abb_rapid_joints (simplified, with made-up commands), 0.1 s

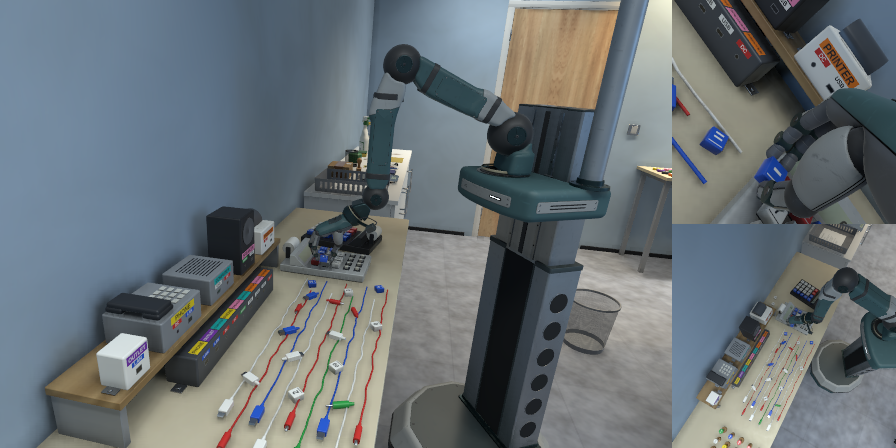R joints 20 56 123 -45 -7, 521 -154 874, 12 -13 -98, 96 -23 15, 19, tips 15 27 124, 24 61 125, 6 60 125. Torso joints 776. Base. Camera 846 963 1373, -29 -90 -32, -96 29 5
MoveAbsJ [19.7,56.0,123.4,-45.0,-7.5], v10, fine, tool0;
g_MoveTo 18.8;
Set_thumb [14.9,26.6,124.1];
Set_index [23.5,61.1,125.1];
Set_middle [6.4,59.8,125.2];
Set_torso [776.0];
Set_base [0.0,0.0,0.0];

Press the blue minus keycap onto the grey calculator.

MoveAbsJ [27.2,56.1,127.8,-50.9,-7.8], v400, fine, tool0;
g_MoveTo 4.2;
Set_thumb [15.4,34.9,122.2];
Set_index [22.8,56.7,123.9];
Set_middle [6.0,56.2,123.9];
Set_base [0.1,0.0,0.0];
